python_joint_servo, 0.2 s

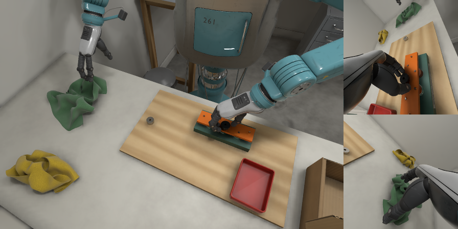R joints 45 94 -33 136 63 -69 61, 420 -373 129, 0 0 -100, 98 -18 0, 96, tips 15 -12 123, 21 106 124, 4 106 125. L joints 111 37 -112 100 105 -38 -12, 517 79 80, 0 0 -100, -38 93 0, 32, tips 15 -23 124, 21 -70 125, 4 -70 125. Torso joints 266. Base. Camera 852 29 592, -53 -19 -83, -27 96 -5
right.servo_j([0.792, 1.641, -0.578, 2.382, 1.094, -1.210, 1.059])
right.gripper.move(0.096)
right.move_thumb(0.015, -0.012, 0.123)
right.move_index(0.021, 0.106, 0.124)
right.move_middle(0.004, 0.106, 0.125)
left.servo_j([1.945, 0.639, -1.952, 1.739, 1.828, -0.662, -0.206])
left.gripper.move(0.032)
left.move_thumb(0.015, -0.023, 0.124)
left.move_index(0.021, -0.070, 0.125)
left.move_middle(0.004, -0.070, 0.125)
torso.move(0.266)
base.move(0.000, 0.000, 0.000)

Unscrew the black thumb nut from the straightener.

right.servo_j([0.791, 1.641, -0.578, 2.381, 1.094, -1.210, 1.058])
left.servo_j([1.805, 0.602, -1.769, 1.554, 2.071, -0.908, -0.776])
left.move_index(0.021, -0.069, 0.125)
